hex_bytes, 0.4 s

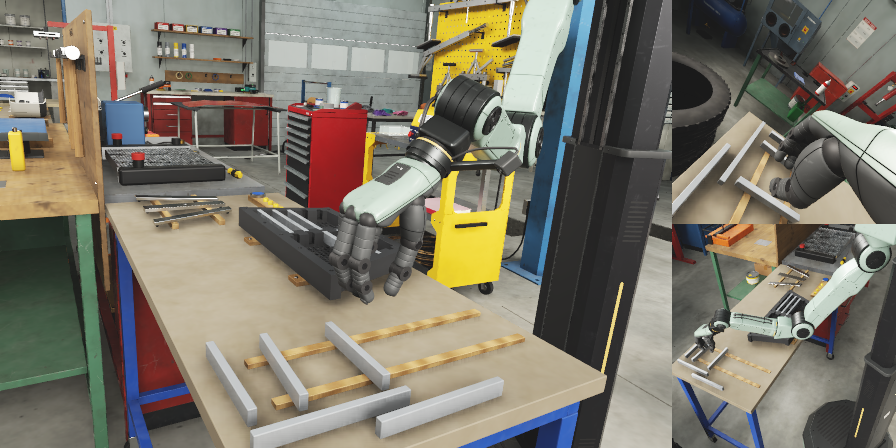R 67 258 627, -5 100 -3, -88 -5 -48, 25, tips 20 34 148, 31 78 150, 8 78 150, -13 48 80. Base. Camera 398, 1 28 96, 100 -5 0

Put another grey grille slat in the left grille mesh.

7FE7E99CE800800800C92800800800800800800800800800800800800800800800
